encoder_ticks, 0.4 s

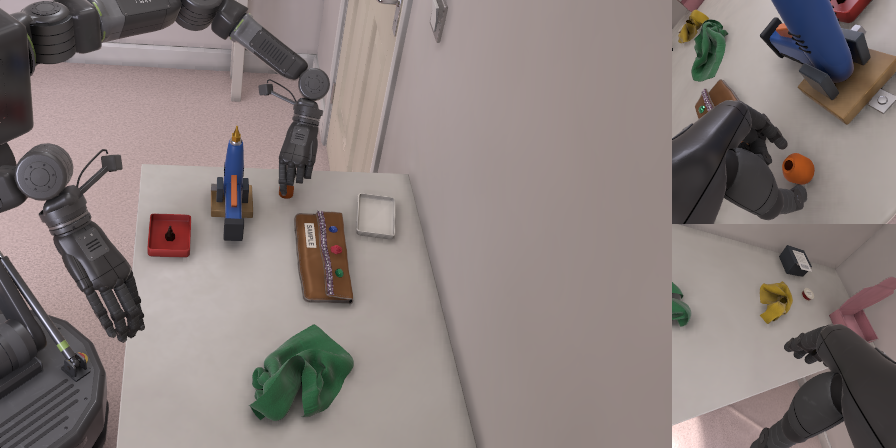R joints 97 28 -71 82 -119 89 -130, 604 -120 301, 0 0 -100, 100 0 0, 96, tips 15 -12 123, 21 106 124, 4 106 125, -13 107 122, -28 104 102. L joints 96 79 -120 65 144 -65 -97, 398 547 36, 0 0 -100, -47 88 0, 29, tips 15 -16 124, 15 -76 125, 6 -44 74, -10 -40 66, -22 -39 60. Torso joints 280. Base. Camera 1340 -702 1316, -40 63 -66, 77 63 13
3151,2361,1245,2985,695,3058,570,96,15,-12,123,21,106,124,4,106,125,-13,107,122,-28,104,102,3143,2952,678,2786,3682,1311,940,29,15,-16,124,15,-76,125,6,-44,74,-10,-40,66,-22,-39,60,280,0,0,2048

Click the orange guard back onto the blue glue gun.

3152,2361,1246,2985,696,3059,570,96,15,-12,123,21,106,124,4,106,125,-13,107,122,-28,104,102,3077,2941,718,2769,3699,1326,917,19,15,-23,124,15,-68,125,6,-44,73,-10,-40,66,-21,-39,60,279,0,0,2048
